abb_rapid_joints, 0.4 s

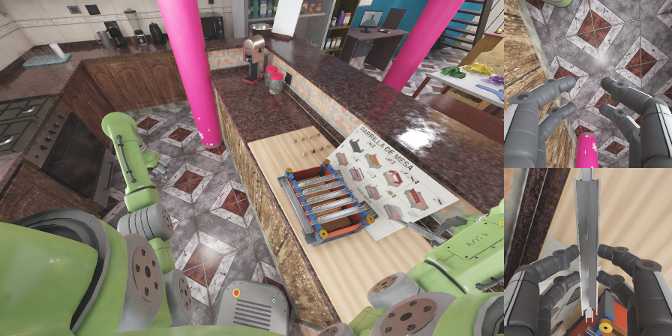R joints 51 -22 96 47 124 140 -75, 353 -543 1133, 11 -18 -98, -85 49 -18, 17, tips 19 -16 146, 18 18 146, -18 17 146, -18 -16 146. L joints 37 -5 85 37 71 -160 -39, 439 464 1114, 0 0 -100, -29 96 0, 29, tips 19 22 147, 18 -22 147, -18 -22 147, -18 23 146. Torso joints 834. Base. Camera 107 14 1675, 62 11 -78, 17 -99 0
T_ROB_R: MoveAbsJ [50.9,-22.3,96.4,46.9,124.2,140.1,-75.1], vmax, fine, tool0;
T_ROB_R: g_MoveTo 17.3;
T_ROB_R: Set_thumb [18.6,-15.8,146.2];
T_ROB_R: Set_index [18.4,17.5,146.5];
T_ROB_R: Set_middle [-18.4,17.3,146.1];
T_ROB_R: Set_ring [-18.4,-16.1,146.1];
T_ROB_L: MoveAbsJ [36.7,-4.9,85.1,37.1,70.9,-160.1,-39.1], vmax, fine, tool0;
T_ROB_L: g_MoveTo 28.6;
T_ROB_L: Set_thumb [18.6,22.1,146.6];
T_ROB_L: Set_index [18.4,-22.5,146.8];
T_ROB_L: Set_middle [-18.4,-22.5,146.8];
T_ROB_L: Set_ring [-18.4,22.6,146.3];
Set_torso [833.8];
Set_base [0.0,0.0,0.0];

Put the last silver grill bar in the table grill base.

T_ROB_R: MoveAbsJ [36.8,-24.0,96.5,53.1,117.8,146.3,-79.8], vmax, fine, tool0;
T_ROB_R: g_MoveTo 2.8;
T_ROB_R: Set_thumb [18.6,11.2,131.9];
T_ROB_R: Set_index [18.4,-21.9,123.0];
T_ROB_R: Set_middle [-18.4,-20.9,123.8];
T_ROB_R: Set_ring [-18.4,21.1,123.8];
T_ROB_L: MoveAbsJ [36.8,-5.0,85.1,37.1,71.0,-160.1,-39.1], vmax, fine, tool0;
T_ROB_L: g_MoveTo 28.3;
T_ROB_L: Set_thumb [18.6,22.3,146.6];
T_ROB_L: Set_index [18.4,-22.4,146.9];
T_ROB_L: Set_middle [-18.4,-22.4,146.9];
T_ROB_L: Set_ring [-18.4,22.0,146.2];
